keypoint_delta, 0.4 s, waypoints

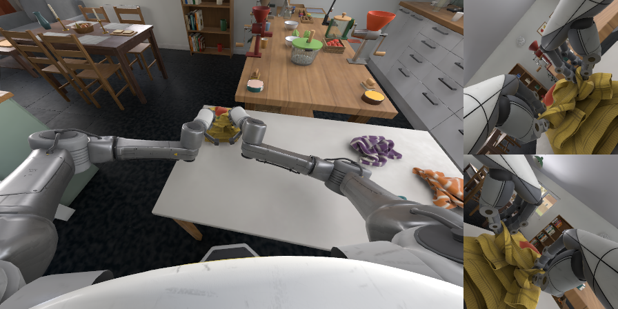R 12 517 587, -5 85 53, -41 -50 76, 0, tips 18 47 133, 26 60 136, 7 60 136, -11 54 131. L -103 516 576, -4 85 53, -26 50 -82, 0, tips 18 -47 132, 25 -61 135, 6 -59 135, -11 -56 131. Base. Camera 1412, 0 80 60, 100 0 0

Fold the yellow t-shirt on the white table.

R502502495499499501499499501t501516493i497488495m499493497r500500500 L501503495498499500498499500t501487494i498511496m500504498r500500500 B500500500
